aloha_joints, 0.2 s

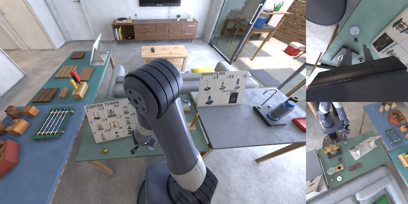R joints -45 36 126 -57 23 130, 311 146 150, 29 -18 -94, 52 85 0, 36. Torso joints 542. Base. Camera 19 149 845, 66 -5 -75, -8 -100 0
[-0.779, 0.626, 2.207, -0.997, 0.401, 2.276, 0.32, 0.542, 0.000, 0.000, 0.000]

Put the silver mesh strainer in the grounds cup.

[-0.770, 0.681, 2.200, -1.093, 0.367, 2.374, 0.32, 0.542, 0.000, 0.000, 0.000]
